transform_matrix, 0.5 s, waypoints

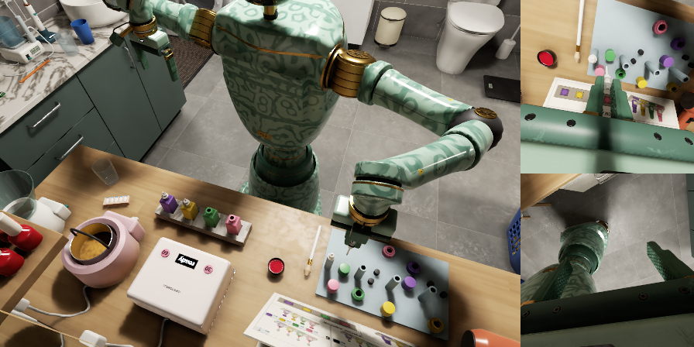R 289 -281 284, 0 0 -100, 0 -100 0, 110. L 453 422 191, 0 1 -100, -21 98 1, 11. Base. Camera 792 431 805, -50 -36 -79, -54 84 -4
right matrix: 1.000 0.000 -0.002 0.289 0.000 -1.000 -0.001 -0.281 -0.002 0.001 -1.000 0.284; gripper: 0.110
left matrix: -0.978 -0.211 -0.001 0.453 -0.211 0.977 0.010 0.422 -0.001 0.010 -1.000 0.191; gripper: 0.011
base: 0.000 0.000 0.000

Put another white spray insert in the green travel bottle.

right matrix: 1.000 0.000 -0.001 0.289 0.000 -1.000 0.000 -0.281 -0.001 0.000 -1.000 0.284
left matrix: -0.977 -0.211 0.001 0.480 -0.211 0.977 0.007 0.276 -0.002 0.006 -1.000 0.191; gripper: 0.000
